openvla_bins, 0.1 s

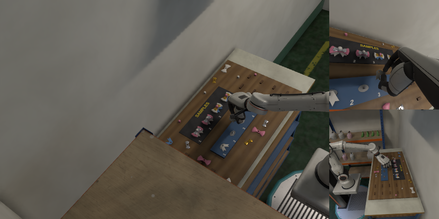R 349 36 1731, 6 60 80, -33 -74 58, 0, tips 24 51 154, 26 82 156, 9 64 89, -14 61 80, -31 60 73. Base. Camera 2332, -12 -60 -79

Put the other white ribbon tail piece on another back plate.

129 135 123 129 136 139 0 128 128 128 128 128 128 128 128 128 128 128 128 128 128 128 128 128 128
